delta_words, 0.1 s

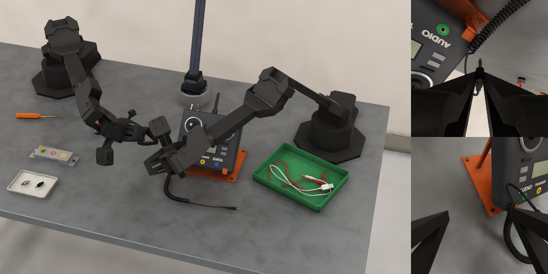R -184 1134 1348, 64 71 30, 70 -36 -62, 60. L -119 1130 1290, -15 56 81, -91 24 -34, 7. Camera 1233, -1 64 77, 100 2 0

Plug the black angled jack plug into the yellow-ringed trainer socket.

R right 0 tipaway 0 L right 3 down 2 tipnear 1 ccw 4 tipright 7 close 5
